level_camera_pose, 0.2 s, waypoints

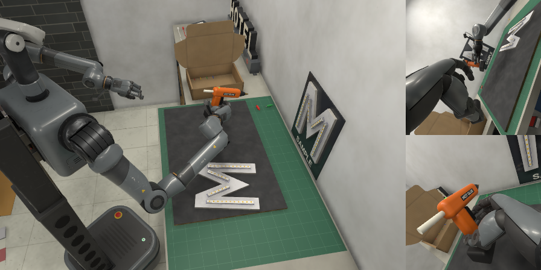R 50 864 989, -34 37 86, 94 12 32, 39, tips 17 18 124, 27 84 125, 6 63 126, -14 66 121. L -314 862 1050, 60 76 26, -78 47 41, 29, tips 17 -15 108, 27 -77 109, 6 -43 75, -13 -41 66. Base. Camera 1057, -1 73 68, 100 1 0
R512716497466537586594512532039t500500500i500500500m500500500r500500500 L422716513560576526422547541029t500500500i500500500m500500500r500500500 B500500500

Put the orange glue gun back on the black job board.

R512715510478532592597497525024t501511498i501495500m500494498 L421715512
